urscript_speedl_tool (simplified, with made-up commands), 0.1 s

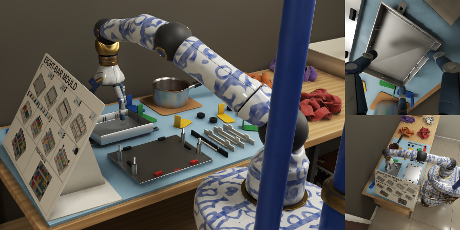R -170 622 1398, 5 100 -5, -58 7 81, 120, tips 0 -68 147, 58 34 147, -59 34 147. Base. Camera 701, 2 41 91, 100 -4 0

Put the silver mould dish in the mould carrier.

speedl(in_tool([-0.008, 0.012, 0.106, 0.00, 0.00, 0.00]), a=5)
rq_move(39)
set_thumb([0.000, 0.000, 0.000])
set_index([0.000, 0.000, 0.000])
set_middle([0.000, 0.000, 0.000])
set_base([0.000, 0.000, 0.00])
